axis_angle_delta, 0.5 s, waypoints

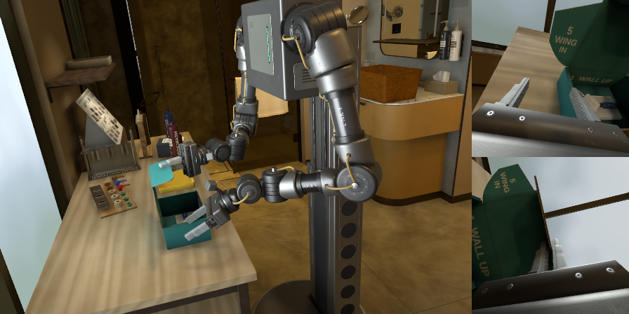R 476 -30 218, 94 33 -1, 1 0 100, 10. L 436 154 89, 86 -15 -48, -17 -99 2, 80. Base. Camera 501 1094 641, -22 -91 -35, -96 26 -9

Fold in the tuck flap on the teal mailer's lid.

right position: 0.1 0.1 -1.3; rotation: 0.00 -1.00 0.00 22.5; gripper: 1.0
left position: 0.0 0.0 -0.6; rotation: 0.83 0.53 -0.17 1.8; gripper: 8.0
base: 0.0 0.0 0.0
